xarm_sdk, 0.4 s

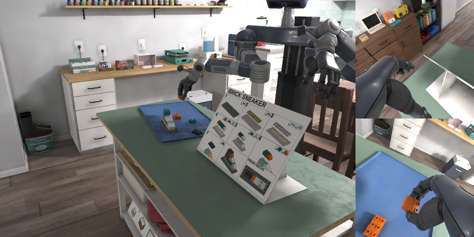R 396 -378 111, 20 -8 -98, -29 -96 1, 25, tips 15 28 124, 23 68 125, 6 68 124, -10 42 56, -22 42 51. L 440 369 316, 33 -17 -93, -56 -83 -5, 96, tips 15 12 123, 21 -106 124, 4 -106 125, -13 -107 122, -28 -104 102. Base. Camera 1365 814 569, -58 -73 -36, -78 62 -1
right.set_servo_cartesian([396.5, -377.6, 110.6, 179.2, -12.6, -16.9])
right.set_gripper_position(223)
right.move_thumb(15.3, 27.9, 123.6)
right.move_index(22.9, 68.2, 125.1)
right.move_middle(6.3, 68.0, 124.4)
right.move_ring(-9.8, 42.2, 56.1)
right.move_little(-21.9, 42.0, 51.2)
left.set_servo_cartesian([440.5, 369.1, 315.6, -177.2, -22.0, -34.8])
left.set_gripper_position(850)
left.move_thumb(15.0, 12.0, 123.1)
left.move_index(21.1, -105.6, 124.2)
left.move_middle(4.0, -106.2, 125.3)
left.move_ring(-12.6, -106.9, 121.5)
left.move_little(-28.2, -104.4, 102.2)
base.move(0.0, 0.0, 0.0)

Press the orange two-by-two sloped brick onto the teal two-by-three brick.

right.set_servo_cartesian([436.0, -352.4, 123.7, 163.3, -16.9, 16.4])
right.set_gripper_position(95)
right.move_thumb(19.4, 64.8, 106.6)
right.move_index(20.9, 47.3, 118.1)
right.move_middle(5.4, 49.0, 116.3)
right.move_ring(-10.6, 43.7, 55.4)
right.move_little(-21.5, 42.1, 51.1)
left.set_servo_cartesian([440.6, 368.5, 315.5, -177.1, -21.9, -34.9])
base.move(0.1, 0.1, 0.0)
